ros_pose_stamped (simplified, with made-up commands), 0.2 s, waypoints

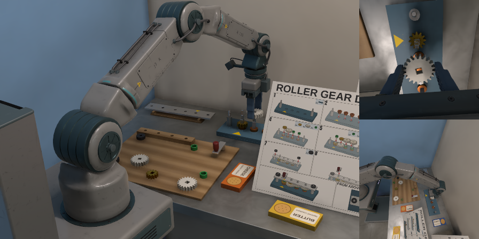R 725 -38 88, 0 0 -100, 99 12 0, 53. Base. Camera -538 -693 765, 72 54 -44, 58 -81 -5
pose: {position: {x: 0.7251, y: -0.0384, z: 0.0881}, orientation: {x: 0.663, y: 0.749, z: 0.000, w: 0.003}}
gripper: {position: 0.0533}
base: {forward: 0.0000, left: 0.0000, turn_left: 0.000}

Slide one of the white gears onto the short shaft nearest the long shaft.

pose: {position: {x: 0.7252, y: -0.0374, z: 0.0860}, orientation: {x: 0.663, y: 0.749, z: 0.000, w: 0.002}}
gripper: {position: 0.0420}
